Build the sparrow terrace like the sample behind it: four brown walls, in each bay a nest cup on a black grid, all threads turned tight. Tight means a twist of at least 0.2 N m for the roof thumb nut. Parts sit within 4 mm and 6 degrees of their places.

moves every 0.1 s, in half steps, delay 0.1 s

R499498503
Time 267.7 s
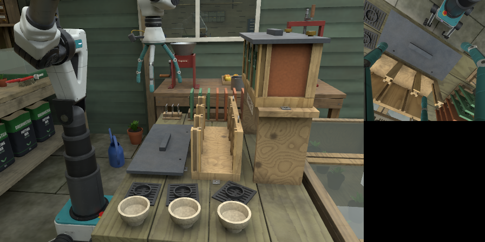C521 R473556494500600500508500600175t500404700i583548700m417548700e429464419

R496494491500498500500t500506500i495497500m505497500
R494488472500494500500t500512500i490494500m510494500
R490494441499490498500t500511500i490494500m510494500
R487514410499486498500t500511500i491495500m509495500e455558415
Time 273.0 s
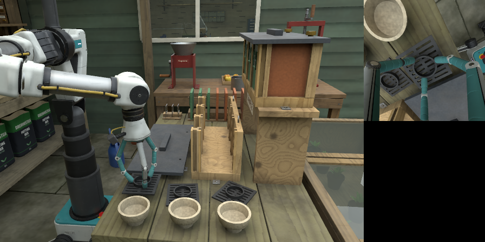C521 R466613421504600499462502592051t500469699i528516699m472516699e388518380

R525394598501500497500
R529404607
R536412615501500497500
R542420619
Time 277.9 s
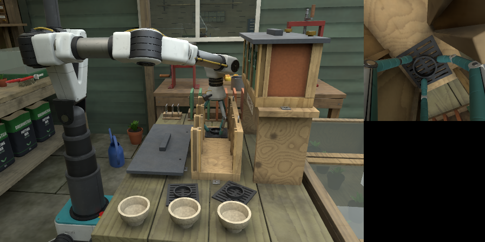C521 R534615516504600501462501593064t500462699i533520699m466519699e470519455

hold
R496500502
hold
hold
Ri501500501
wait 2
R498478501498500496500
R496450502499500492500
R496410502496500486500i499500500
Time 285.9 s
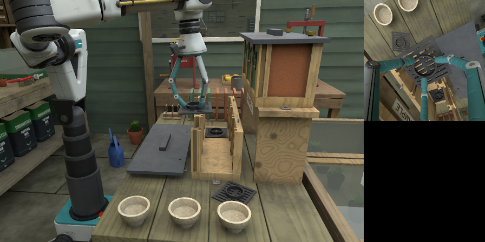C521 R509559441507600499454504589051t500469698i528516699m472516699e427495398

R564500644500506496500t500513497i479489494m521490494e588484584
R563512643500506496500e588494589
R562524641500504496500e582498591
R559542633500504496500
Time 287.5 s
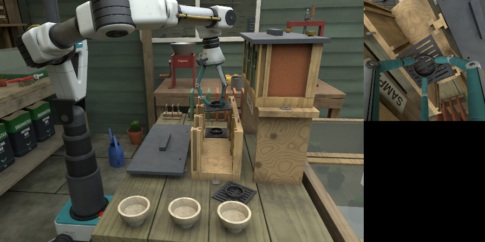C521 R530575486513599499463506593051t500469698i528516699m473517699e455496427

R498602501500502500500
R499616503
R499622503500500504500
R501622502501500508500
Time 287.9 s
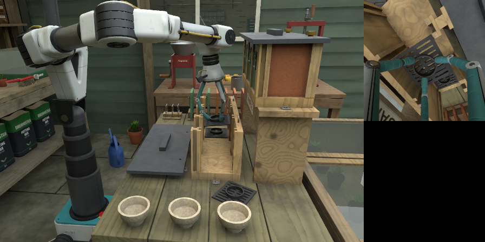C521 R530591485513599499464505593051t500469698i528516699m473517699e457503426

R503614501501500513500
R503602501502500514500e523558529
R501580502e516546522
R501558502501500506500t500510498i484492496m515491496
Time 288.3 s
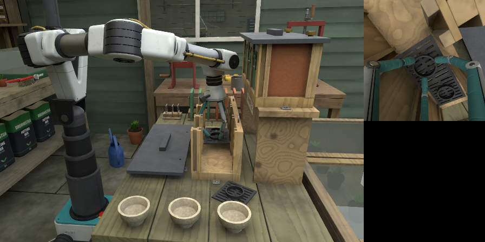C521 R530609485506600500464502593051t500469698i528516699m473517699e460513429

R498534501t500503499i494497499m505497499
R498516501t500499500i501500500m500501500
Rt500499500i501500500m499501500
Rt500499500i501501500m499501500
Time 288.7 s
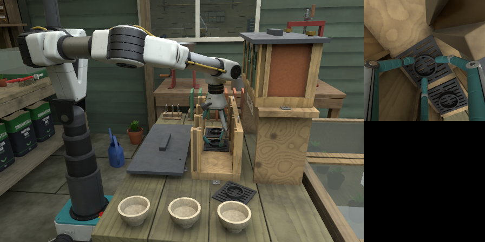C521 R530615485504600500464501593054t500468698i530517699m472517699e461517431

Rt500498500i501501500m498501500
Rt500495500i504502500m496502500
Rt500495501i504502500m496502500
Rt500496501m497501500
R499494503
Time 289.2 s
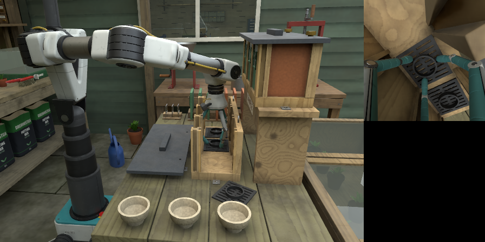C521 R530615485504600500464501593063t500463699i533519699m468519699e461517431

R496474502498500496500
R496446502499500492500
R494408502499500487500
R492378501498502486500
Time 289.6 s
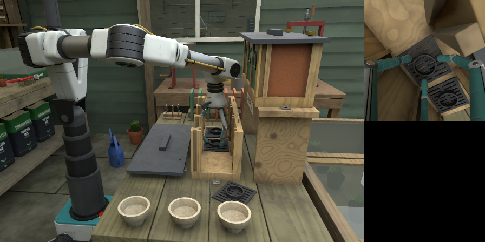C521 R530613485505600500464502593065t500461699i534520699m467520699e461515430

R486358497498506490500
R480352489498512494500
R473354472500516500500
R469362452501518502500
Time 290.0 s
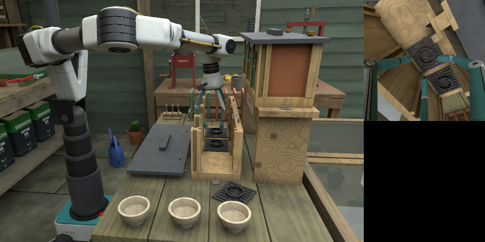C521 R529593485512599499466505594065t500461699i534520699m467520699e457504426

R468378425502518504500e447448447
R469396402502518504500
R470424380502518504500
R476450367502518504500
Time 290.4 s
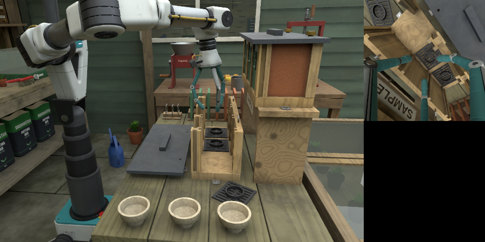C521 R525573475511599498475504597065t500461699i534520699m467520699e449495418

R480476356502518504500
R485498354502520504500
R490520354500520504500
R496536358500520504500
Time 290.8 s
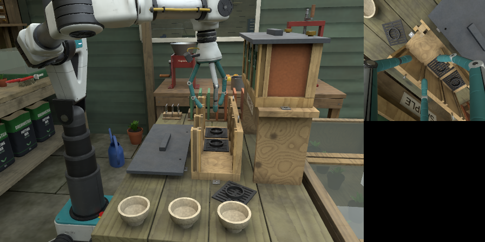C521 R522567453509600499485503599065t500461699i534520699m467520699e439495407

R502554362500518504500e467532464
R509566368499518503500
R515582378499518503500
R523594392499518503500
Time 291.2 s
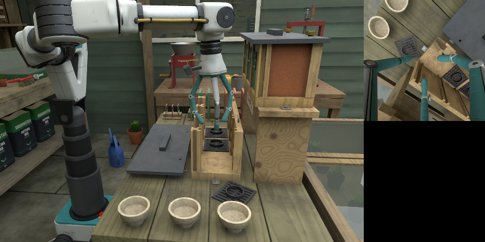C521 R522575431506600499495502600065t500461699i534520699m467520699e433500401

R535608413499520503500
R547620436499520503500
R557624471498518501500
R562620502498518501500
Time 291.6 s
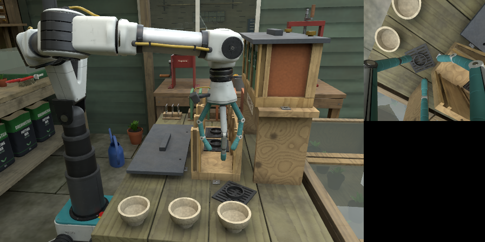C521 R527591415504600498506501600065t500461699i534520699m467520699e436508401

R549604518
R532582519500510500500
R514550512
R505524507499502498500
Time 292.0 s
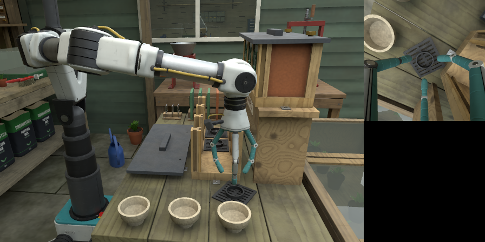C521 R535609415502600498513502599065t500461699i534520699m467520699e445517409

hold
hold
hold
hold
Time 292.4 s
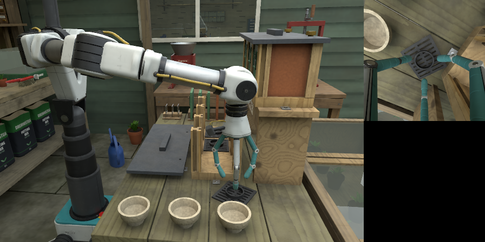C521 R536612416503600498514502599065t500461699i534520699m467520699e446519410

R498518501
R499538498
R499554498
R500556500t500503500i498499500m502499500
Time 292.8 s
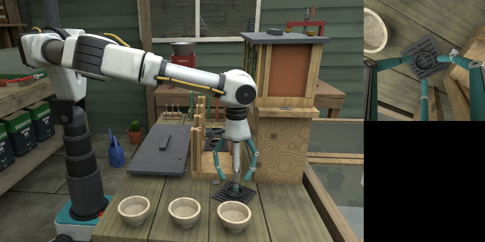C521 R536616416503600498514502599065t500461699i534520699m467520699e447521410

R499540503t500505500i496498500m504497500
R497524503t500505500
Rt500505500i496498500m504498500
Rt500501500i500500501m501500500
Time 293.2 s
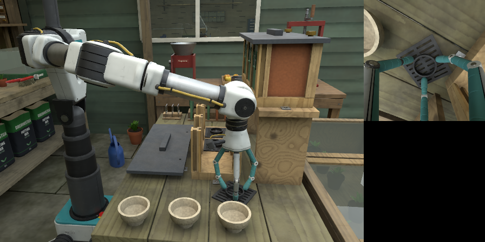C521 R536623415503600498514502599056t500466699i530518699m470517699e448525411

Rt500505499i494496499m507496499
Rt500512497i486491496m515491496
Rt500517496i479487494m521488494
hold
R497492503
R499474503i480489495
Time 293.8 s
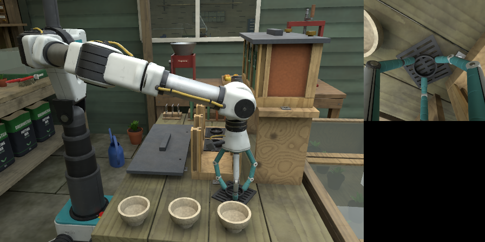C521 R536623415503600498514502599051t500470699i529516699m473515699e448525411

R499448503t500514497i481490495m519490495
R499410503
R494380502t500512497i482490495m517491495e492442491
R485362506500496500500i483490496
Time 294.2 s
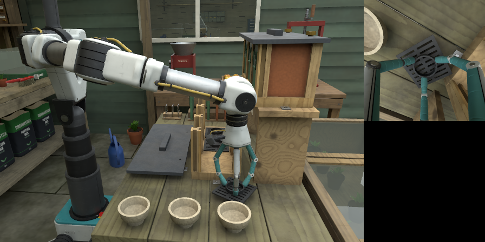C521 R536617416503600498514502599051t500470699i528517699m473515699e447522410

R472358510500490500500
R450362519499486498500i482489495m518491495
R433370526499484498500
R416378534499484498500
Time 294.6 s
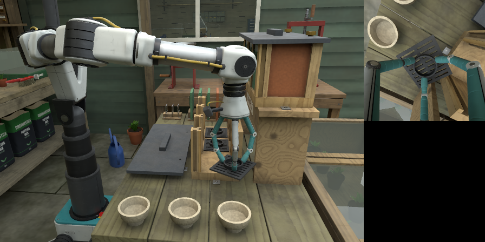C521 R533596417504600498510502599051t500470699i529517699m473516699e442511406

R407386538501482497500
R401392543499482498500
R397396544500482500500
R396400547500482500500e428468463
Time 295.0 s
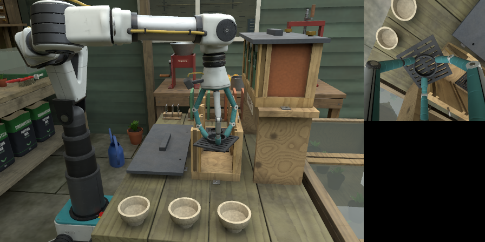C521 R520578422506600498501502600051t500470699i529517699m473516699e430502398

R397402549500484500500i480490495m518491495e432472468
R399400554500484500500e439474474
R403398559499484498500e446474480
R415392565499482498500
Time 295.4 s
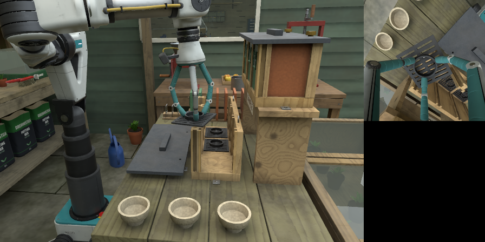C521 R505563429507600498492503600051t500470699i528517699m473516699e419497392

R431390569499482498500
R467390575500482500500
R506394580498482501500
R554414575497482499500
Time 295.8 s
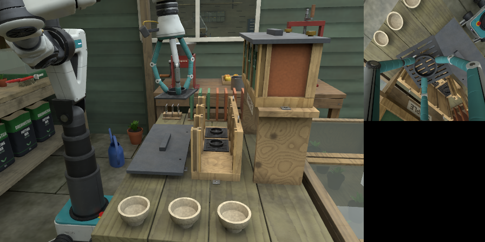C521 R493546439509600498483503598051t500470699i528517699m473516699e415492392

R592440567497482499500
R617476554499484498500e587470571
R626508546498484496500
R622544535498484496500
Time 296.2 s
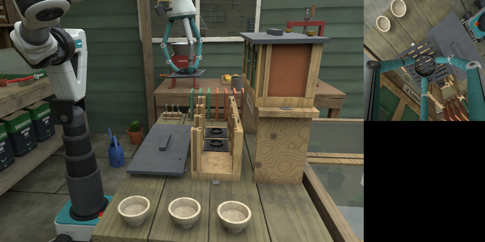C521 R505536449509600498473504596051t500470699i528517699m473516699e427484402

R607574526498482494500
R579604516498482494500
R550622511498484496500
R527634506i481489495m519492495
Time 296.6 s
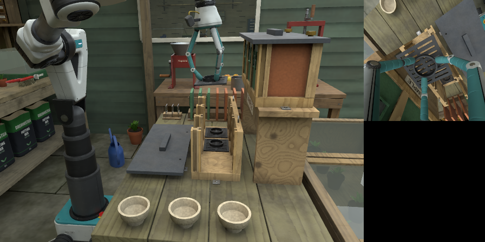C521 R523545454511599498465505593051t500470699i528517699m473516699e439486411

R509634505
R502616504501498497500
R497588503
R497552503e499520492
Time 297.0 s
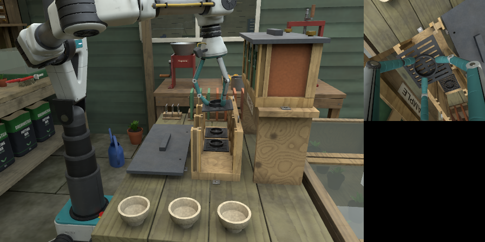C521 R526566454511599498460506592051t500470698i529517699m473516699e442495409

hold
hold
hold
hold
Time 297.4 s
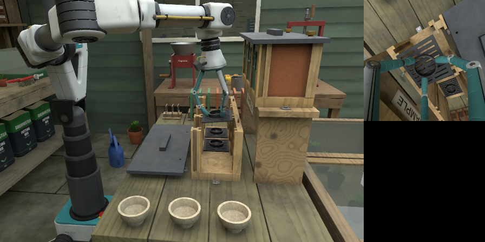C521 R526573455512599499460506592051t500470698i529517699m473516699e441498409

R500510500
R501526497502500499500
R501554497
R499578498
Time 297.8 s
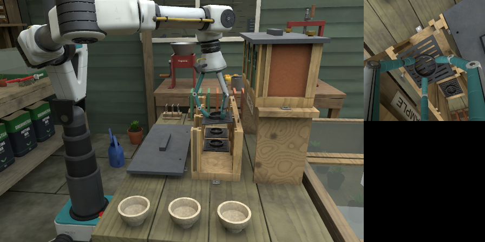C521 R527575454512599499460506592051t500470698i529517699m473516699e442498409

R498602501
R499616503t500511498i480490495
R499622503501500502500
R499622503501500506500
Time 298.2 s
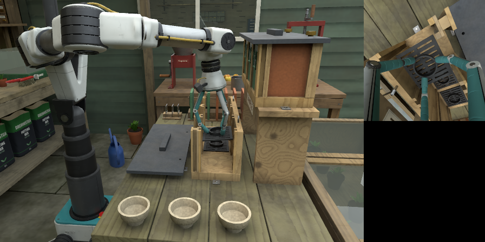C521 R527591454512599500460505592051t500470699i529517699m473516699e443505408

R503612501501500513500
R503602501502500514500i481491495m518492495
R503580503e528544525
R501558502501500506500t500508499i486493497m513494497e516526517
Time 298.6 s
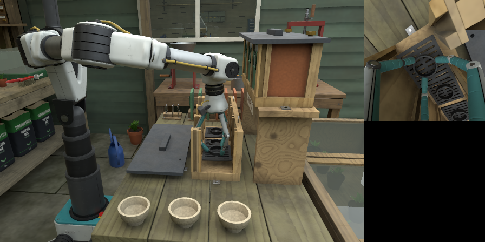C521 R527609454506600501460502592051t500470699i529517699m473516699e447514410

R499532503t500503499i495497499m505498499e508516509
R496516502t500499500i501500500m499500500
Rt500499500m499501500
Rt500498500i501501500m499501500
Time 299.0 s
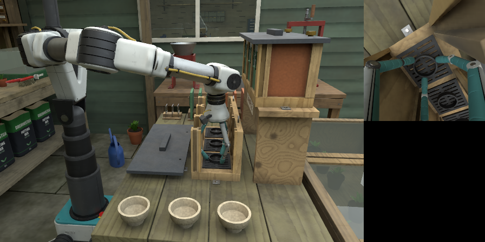C521 R527615454504600501460501592054t500468699i530518699m471517699e449517413

Rt500498500i502501500m498501500
Rt500494500i505503500m496502500
Ri506503500m496502500
Rt500496500i506503501
R499494503i506502501
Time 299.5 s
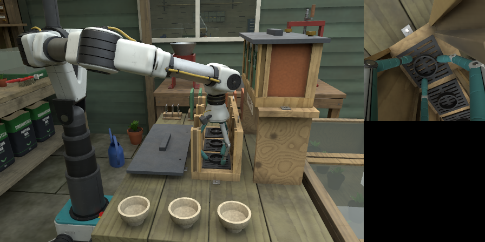C521 R527615454504600501460501592064t500462699i533520698m467519699e449517413

R497476503498500496500
R497448503499500492500t500496500i507504501m496502500
R495408504497500488500t500491500i508505500m492504500
R494376502496500485500t500487501i508505500m488506501
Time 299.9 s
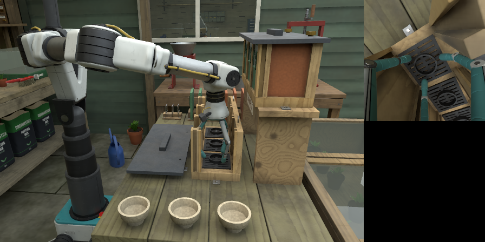C521 R527612454506600500460502592073t500459699i540523700m465521699e448516412

R494358502i504503500
R494352501497500493500i501501500
R485354489e472440486
R469364474e459446474
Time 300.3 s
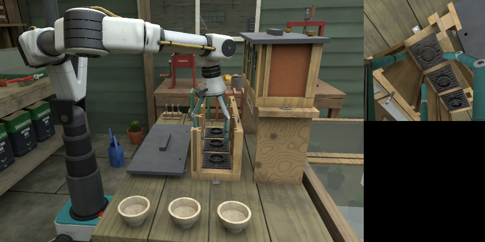C521 R527590454512599499460506592093t500447700i546527700m454526700e444507408

R442392446e436462453
R419422424e416480436
R405456406501500502500
R398478398
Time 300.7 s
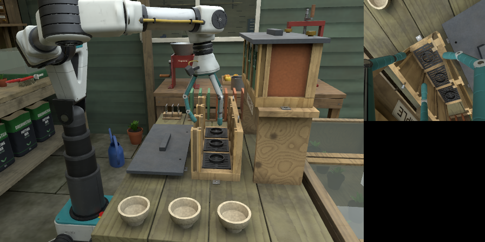C521 R519574445513599498460507592093t500447700i546527700m454526700e435499402

R394498395
R392508396
R394518395
R395524397499500503500
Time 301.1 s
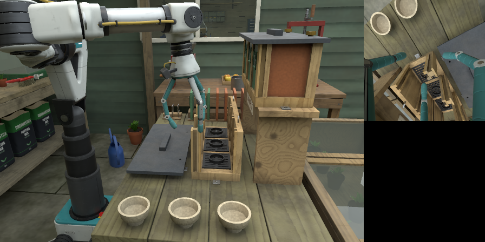C521 R503574428512599499460506592093t500447700i546527700m454526700e417502390

R396534399
R396540399
R398546400
R399552402
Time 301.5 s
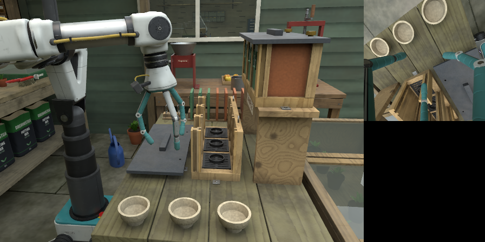C521 R487579412512599499460506592093t500447700i546527700m454526700e397510382

R403564406
R409574410
R420590421499500503500
R433600435
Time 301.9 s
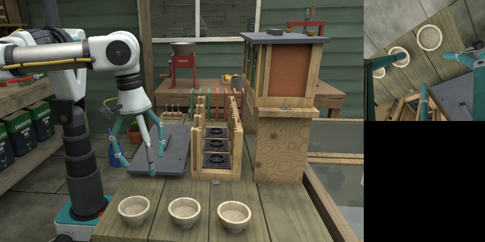C521 R472589397512599499460506592093t500447700i546527700m454526700e378519379

R454596459
R473580477
R488550492
hold
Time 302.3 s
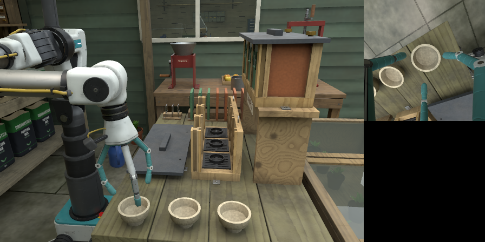C521 R465604390510599499460505592093t500447700i546527700m454526700e369523379

hold
R499500503
hold
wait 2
R499518503
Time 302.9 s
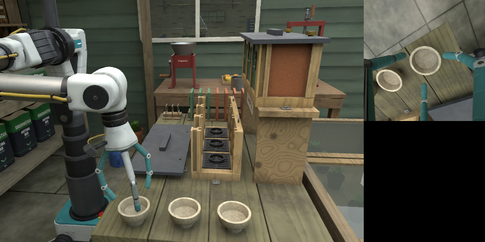C521 R465607389510599498460506592093t500447700i546527700m454526700e369523379

R499538503
R498554501
R498556501t500502500i498499500m502499500
R498542501t500508500i493496500m507496500
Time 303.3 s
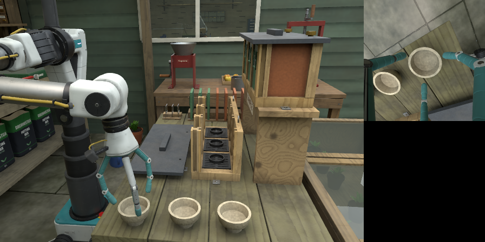C521 R465611389510599499460505592093t500447700i546527700m454526700e370523379

Rt500512500i490494500m510495500
R499508503t500511500i490494500m510495500
Rt500505499i494496499m507496499
Rt500511497i484491497m516490496
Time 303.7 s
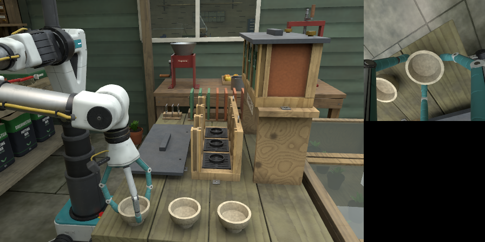C521 R465617389510599499460506592075t500457700i538522700m462522700e371523379

Rt500519496i474485494m526485494
Rt500520496i474485494m526485494
Rm526485494
R499494503
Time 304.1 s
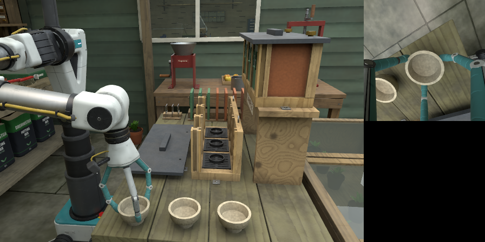C521 R465617389510599499460506592072t500458699i537522699m463521699e371523379

R498472505
R501446513
R506416539
R511398567
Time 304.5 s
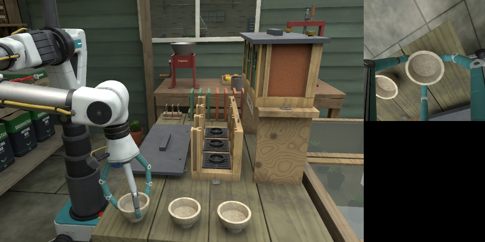C521 R465613390510599498460506592072t500458699i537522699m463521699e371523379

R519394596
R523400614
R528410627
R531416633
